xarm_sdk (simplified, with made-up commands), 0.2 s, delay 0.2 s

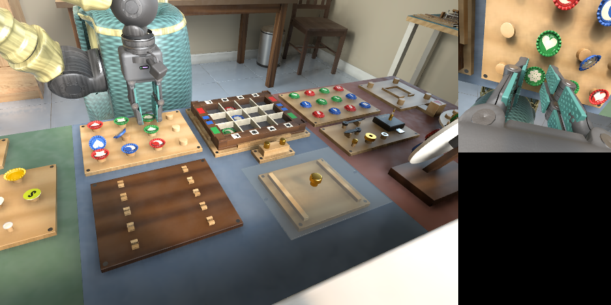R 439 -61 30, 0 0 -100, 0 -100 0, 30. Camera 1049 -156 381, -70 37 -61, 41 91 7
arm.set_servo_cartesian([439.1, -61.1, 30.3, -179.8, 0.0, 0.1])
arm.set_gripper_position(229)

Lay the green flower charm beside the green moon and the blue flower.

arm.set_servo_cartesian([439.7, -60.9, 34.1, -179.9, 0.0, 0.1])
arm.set_gripper_position(184)
